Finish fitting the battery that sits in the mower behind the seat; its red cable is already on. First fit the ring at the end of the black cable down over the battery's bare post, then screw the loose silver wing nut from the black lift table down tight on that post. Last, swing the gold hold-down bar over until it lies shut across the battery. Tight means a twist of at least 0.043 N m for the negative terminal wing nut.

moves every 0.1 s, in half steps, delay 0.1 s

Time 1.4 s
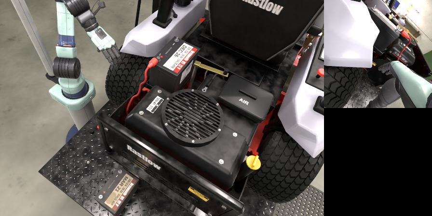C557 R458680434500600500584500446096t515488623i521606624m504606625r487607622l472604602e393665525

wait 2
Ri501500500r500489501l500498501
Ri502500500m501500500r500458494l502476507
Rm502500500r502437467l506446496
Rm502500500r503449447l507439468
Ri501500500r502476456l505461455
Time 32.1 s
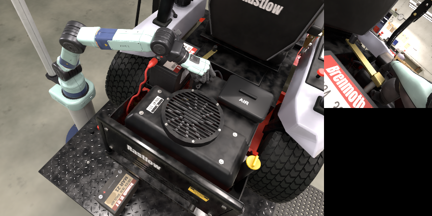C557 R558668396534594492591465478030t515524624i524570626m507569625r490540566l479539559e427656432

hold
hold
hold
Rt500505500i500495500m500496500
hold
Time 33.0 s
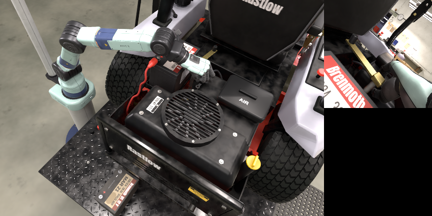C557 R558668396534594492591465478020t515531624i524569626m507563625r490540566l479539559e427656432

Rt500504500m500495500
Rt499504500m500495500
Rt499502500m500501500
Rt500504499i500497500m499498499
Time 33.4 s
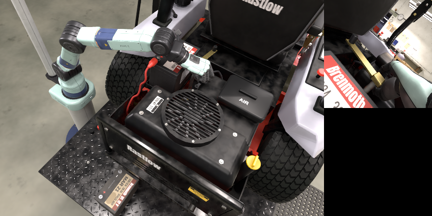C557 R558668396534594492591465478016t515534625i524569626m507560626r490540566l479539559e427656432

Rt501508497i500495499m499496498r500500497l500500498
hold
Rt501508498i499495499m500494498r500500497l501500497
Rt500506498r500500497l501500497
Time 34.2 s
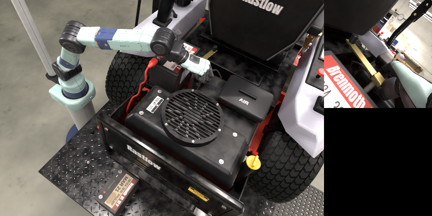C557 R558668396534594492591465478005t516540623i523564625m506556624r490540560l479539555e427656432

Rr500501499l500501499
Rm500499500
Rt499500500i500499500m500499500r499502500
Rr499501501l500500501
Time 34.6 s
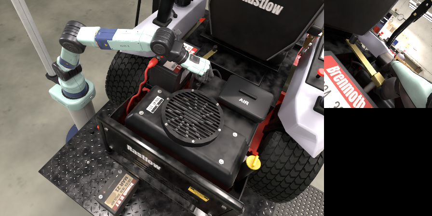C557 R558668396534594492591465478006t516539623i523564625m506556624r490541559l479540553e427656432

hold
Rt499501500r500500501
hold
hold
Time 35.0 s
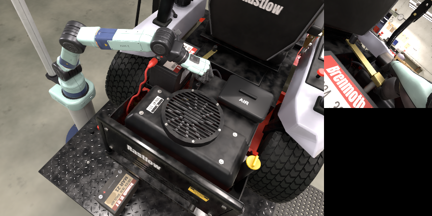C557 R558668396534594492591465478006t515538624i523564625m506556624r490541560l478540554e427656432

hold
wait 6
R500498500
Ri501499500
hold
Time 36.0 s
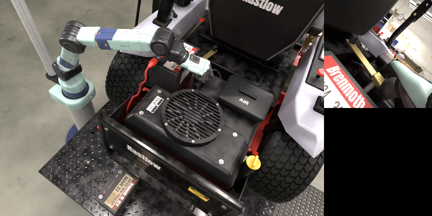C557 R558668396534594492591465478007t515538624i523564625m506556624r490541560l478540554e427656432

Rm500499500
R500498500
hold
Rt499502500
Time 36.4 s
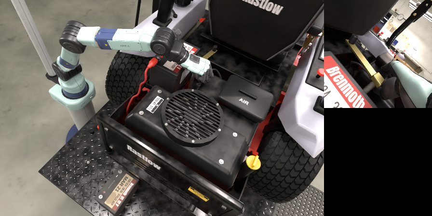C557 R558668396534594492591465478006t515538624i524563625m506556625r490541560l478540554e428656432

hold
Rm500499499
Rt500503499i499499500m500498499
Rt500504499i499498500
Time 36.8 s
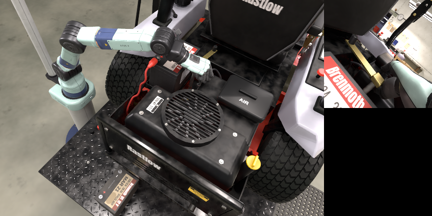C557 R558668396534594492591465478006t515539624i524564625m506555624r490541560l478540554e428656432

Rm500497499
Rt500504499i500497499r500500499
Rt500507498i500496499m500496499
Rt501515494i499492497m499493497
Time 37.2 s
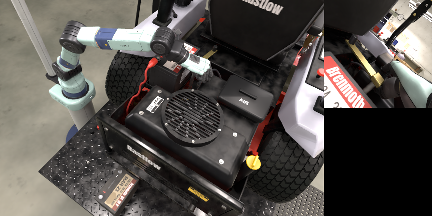C557 R558668396534594492591465478003t515540624i524562625m506554624r490541559l478540554e428656432

Rt503524489i498489496m499490494r500501499l500501499
Rt502514494i499493498m500495498r500501498l501501498
R502498498t502517492i499495498m500496498
Rt502520491i500496499m500495498r500501498l500501498
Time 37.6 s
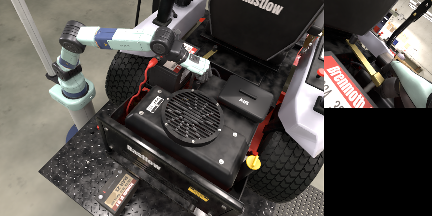C557 R558668396533594492591466478000t516543623i523556623m506550622r490542558l479541553e427656432

Rt502523488i499493497m499493496
R504496500t503526486i499492497m499492495
R504494500t503529483i498491496m499491494r500501499
R504486498t503530482i498490496m500492495
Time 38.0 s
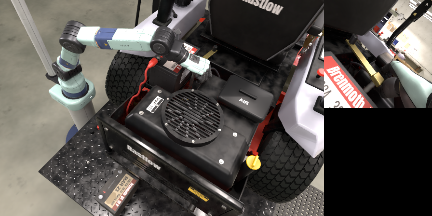C557 R558667396534594492591465478000t517549620i523557623m505545619r490543556l478542551e428656432

R502482498t503522487m500495497
R504476500t501515493i499491497m500499501r499500499l500500499
R508474501t502512495m501503503
R512474501t502513493i499489496m501502502
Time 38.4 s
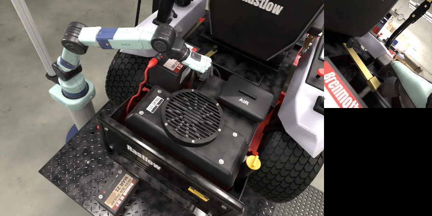C557 R559664396533594492591466479000t517551620i523559624m505543620r490543555l478542551e430658432

R512474499t502516492m501500500
R510484501t502519489i498486495m500497498
Rt502522487i497485494m500496497
Rt502523485i497484493m499495497
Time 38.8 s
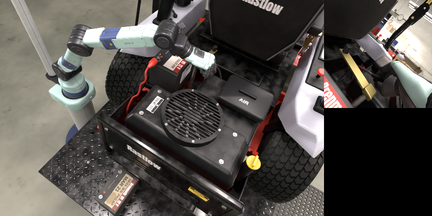C557 R561660396533594492591465478000t518552620i524558624m506544619r489543555l478542550e434660431

Rt502524485i496483493
hold
Ri496483493
Ri497482492m499496498
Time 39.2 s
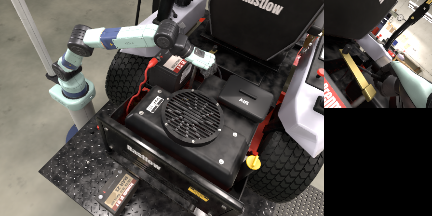C557 R561661396534594492591465478000t518552620i523559624m506543619r489543555l478542550e434660431

Rr500498505
Rr500499507
Rt504522486r500499507
Ri495484493r500500508
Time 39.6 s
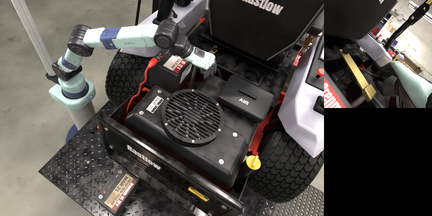C557 R561661396534594492591465478000t517553619i525558624m505543619r490542561l478542550e434660431

Rt504521487m500497499r500500508
Rr500501508
Rt505521487i498483493r500499506
hold
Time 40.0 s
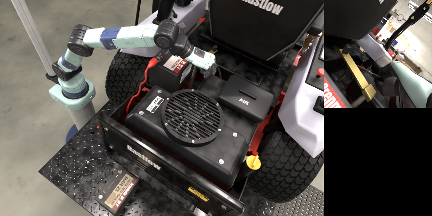C557 R561661396534594492591465478000t516553619i521559624m505542619r490541570l478542550e434660431

hold
hold
R508484499507500495500
R518468500513498489500
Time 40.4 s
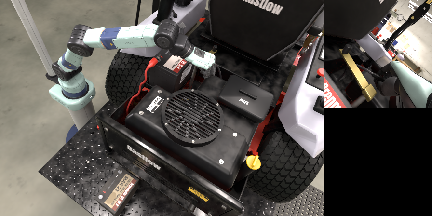C557 R561660396534594492591465478000t516554619i522559624m505543619r490540571l478542550e435660431

R526456506518496484500
R527452516520496484500r501494498
R519458532517494488500
R512466547515494493500r501494498
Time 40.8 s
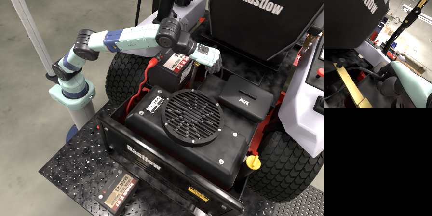C557 R566652399542591503588460476000t516553619i522559624m505542619r491536570l478542550e441665430

R505474557512494497500r500494498
R500480562512494501500r500495500
R498482564512494503500r499497504
R494484564512494503500
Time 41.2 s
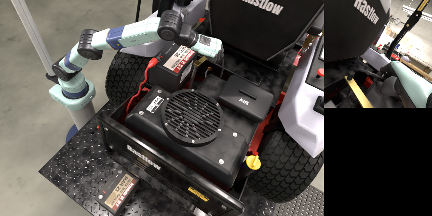C557 R566649410542590511589461477000t516553619i522559624m505542619r491530569l478542550e442664433

R490486563512494505500
R484490561513492507500
R480492560513492511500r501503511
R477494558513492511500r502503511
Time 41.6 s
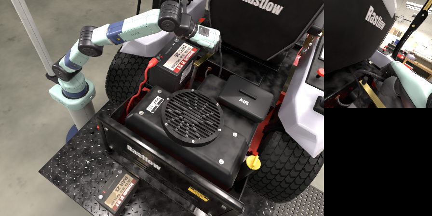C557 R564647421537591519592467478000t516553619i522559624m505542619r490530571l478542550e442663436

R472496560511492513500r502504511
R471498558511492513500r501505511
R469500557511490513500r499505511
R467502555511490511500r497505511
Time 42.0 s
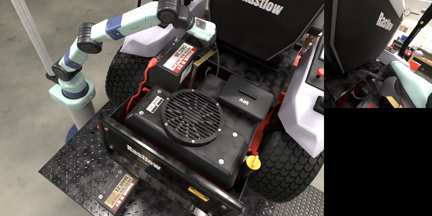C557 R559647431529592526595476480000t516554619i522559624m505543619r493531579l478542550e440661438

R465502555509490511500
R461506553507492511500
R459508549505492509500
R454510544503492506500e444470503
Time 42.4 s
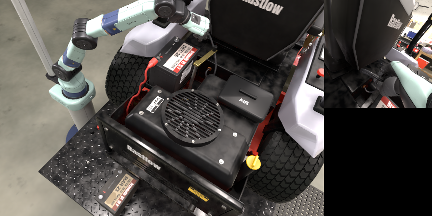C557 R552648441522593530597483484000t516554619i522559624m505543619r491532581l478542550e433656440

R454512542503492506500e442472503
R457512536502492504500e447476503
R472508524
R485504513502496502500
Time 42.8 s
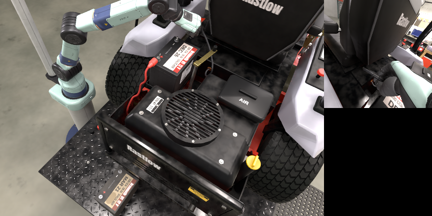C557 R545650447518593532598485488000t516554619i522559624m505543619r491532581l478542550e424652441

hold
hold
hold
Rm499510507
Rm500512505
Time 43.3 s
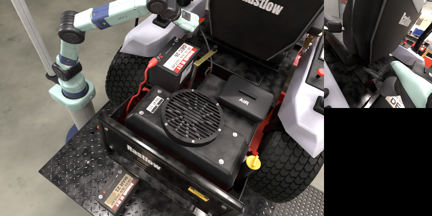C557 R544651447517593532598487488000t516554619i522559624m505543619r491532581l478542550e424652441

Rr499503506
Ri498481492m501512504r499501504
Ri498480492m500513505r500501503
Rm500514505r500500502
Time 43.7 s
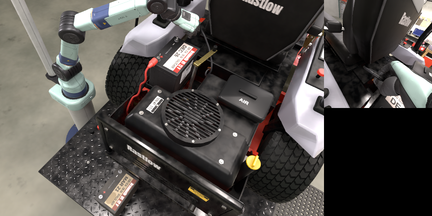C557 R544651448517593532598487488000t516556618i523561625m505553624r490532583l478542550e424652441

Rm500513503
Rm500512502
Rm499512501r499500502
hold
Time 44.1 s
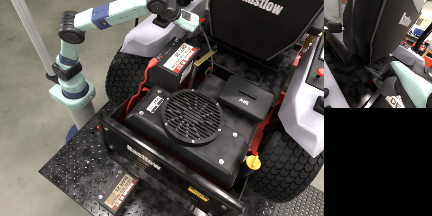C557 R544651448517593532598487488000t516555619i523560625m505570628r490531583l478542550e424652441

hold
hold
R488498505498494502500
R477496508494488503500
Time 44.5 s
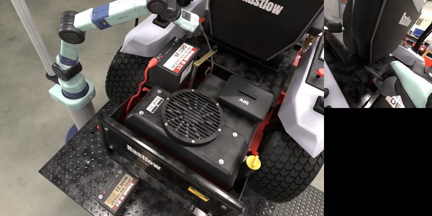C557 R544651448517593532598487488000t516555619i523560625m504576628r489530582l478542550e424652441

R469496511491484507500
R467496513489482507500
R465498515489482509500
R465498515491482509500
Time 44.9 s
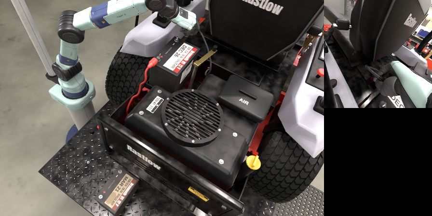C557 R539650449510596528600490497000t516555619i523560625m504576628r489530582l478542550e423651441

R465500513491484509500
R465504509493484507500
R467508505
R474514498498494502500
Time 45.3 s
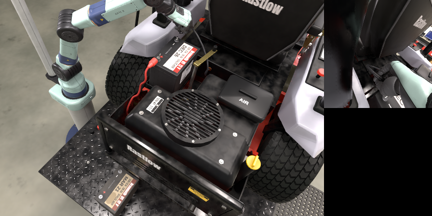C557 R532651451503597523600496507000t516555619i523560625m504576628r489530582l478542550e421650442

R482510498
hold
hold
hold
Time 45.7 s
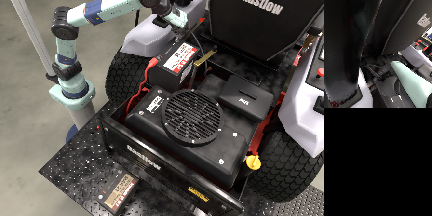C557 R530653451502598522600497507000t516555619i523560625m504576628r489530582l478542550e417649443

hold
hold
hold
hold
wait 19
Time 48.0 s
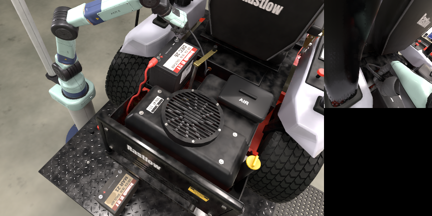C557 R530653451502598522600497507000t516556618i523560625m504576628r489530582l478542550e417649443

hold
hold
R500500500
R500502500502496500500
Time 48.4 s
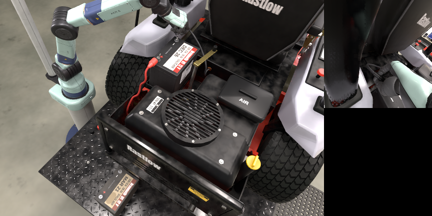C557 R530653451502598522600497507000t516556618i523560625m504576628r489530582l478542550e417649443

R500504500502492500500
R500506500502492500500
R500506500502492500500
R500506500
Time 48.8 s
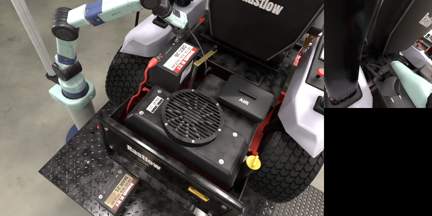C557 R530654451500597522599497511000t516556618i523560625m504576628r489530582l478542550e418649442

hold
R500502502
R500502502
R500504500
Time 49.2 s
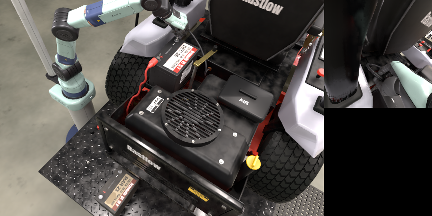C557 R530655451500597522599497512000t516556618i523560625m504576628r489530582l478542550e418649442

R500504500
hold
R498502500
R498502500
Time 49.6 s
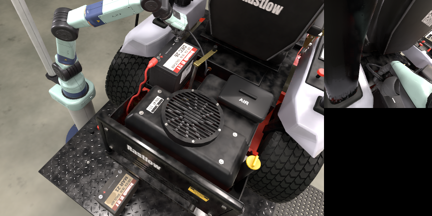C557 R530656451500597523599497512000t516556618i523560625m504576628r489530582l478542550e418649442

R498504500
R500504502
R500504500
R500508502
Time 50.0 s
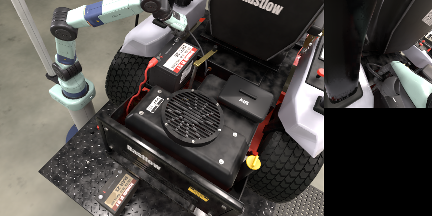C557 R530657451500597523599497512000t516556618i523560625m504576628r489530582l478542550e417649442

R500510500
R500512502
R500512500
R498514502
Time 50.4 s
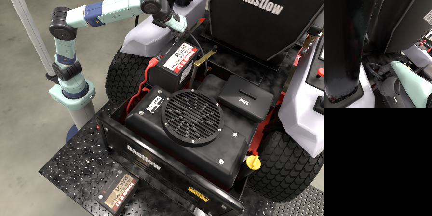C557 R530659451500597523599497512000t516556618i523560624m504576628r489530582l478542550e416649442

R500510500
hold
hold
hold
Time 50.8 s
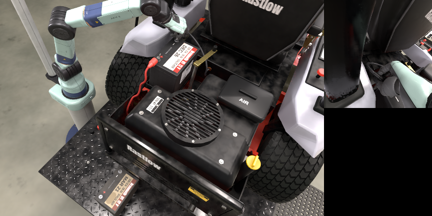C557 R530660451500597522599497512000t516556618i523560624m504576628r489530582l478542550e415648442

R500502500500498502500
R500504500498498504500
R500504500495498506500
hold
hold
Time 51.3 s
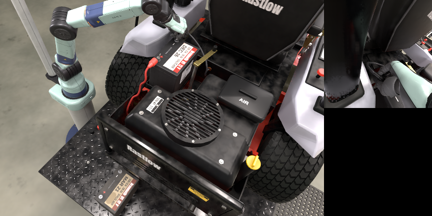C557 R530660450498598520599500512000t516556618i523560624m504576628r489530582l478542550e417649442

hold
hold
R500502500502498504500
R500502500503498508500
R500502500505498512500
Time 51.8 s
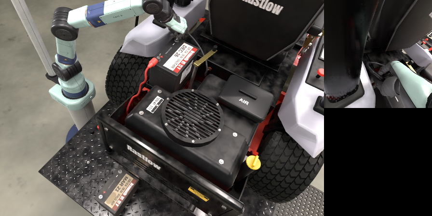C557 R530660450495598519599502512000t516556618i523560624m504576628r489530582l478542550e419650442

R500502500505498514500
R500502500503498512500
Rm500513500
Rr500501503
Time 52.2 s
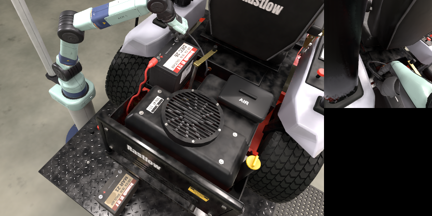C557 R530660450489597520599509513000t516556618i523560624m504579629r489530581l478542550e424652441

Rm500512499
Rm500506499r500500502
Rr499500502
R500502502505500494500
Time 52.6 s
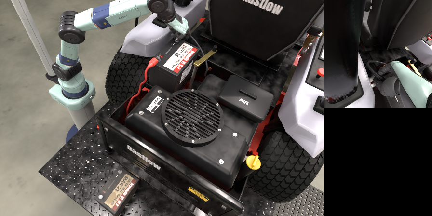C557 R530660450488597520599509513004t516556618i523560624m504591628r489529581l478542550e424652441

R500502502505500490500
R498500500505498486500
R498502500505498484500
R498502500505498484500
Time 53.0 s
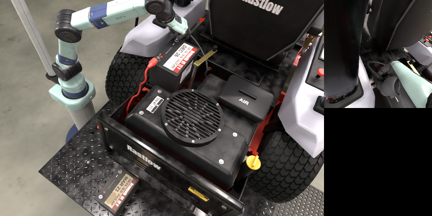C557 R530660450495597522599502513005t516556618i523559624m504592628r488528581l478542550e419650441

R500502500505498484500
R500502500505498484500
R500502500507498485500
hold
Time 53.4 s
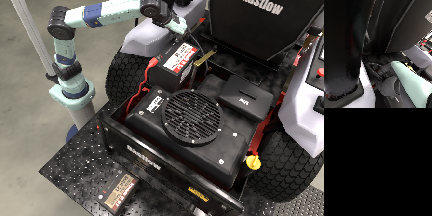C557 R530660450503597524599493513005t516556618i523559624m504592628r488528580l478542550e413648442

R500502500505500494500
hold
hold
hold
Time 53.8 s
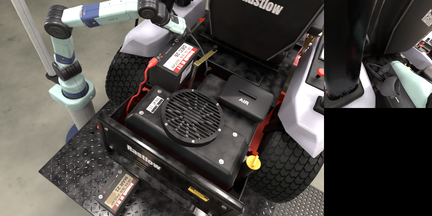C557 R530660450506597524599491513005t516556618i523559624m504592628r488528580l478542550e412648442

R500504500502498500500
R500504500502498504500
R500504500503498508500
R500504500503498512500
R500504502503498512500
R500504502503498512500
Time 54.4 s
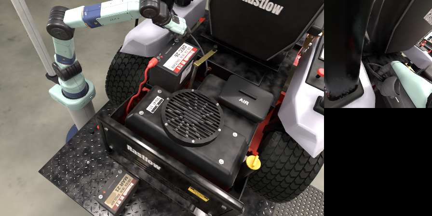C557 R530660450501597524599496514005t516556618i523559624m504592628r488528580l478542550e416649441

R500504502503498510500
hold
hold
hold
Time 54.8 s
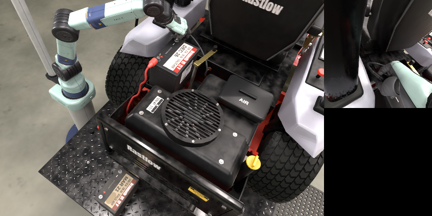C557 R530660451495597524599501514005t516556618i523559624m504592628r488528580l478542550e419650441

R500504502504500500500
R500504502508500499500
R500504500512498497500
R500504500514496495500
